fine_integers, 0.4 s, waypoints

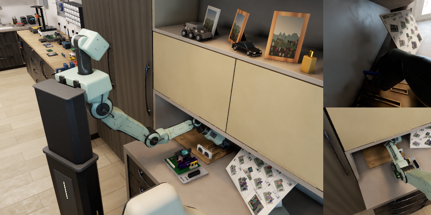R 780 -423 91, 68 -25 -69, -35 -94 0, 20, tips 19 37 148, 31 76 150, 9 75 149, -14 48 80. Base. Camera -702 -895 1148, 73 49 -47, 56 -83 1
77993,-42261,9127,27279,-4936,11597,1954,1920,3704,14831,3082,7596,14998,867,7539,14944,-1368,4803,7952,0,0,0

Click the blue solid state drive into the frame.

78012,-42278,9195,27275,-4939,11601,1120,1921,4204,14831,3082,7097,14998,767,7139,14944,-1371,4841,7927,-1,1,-2
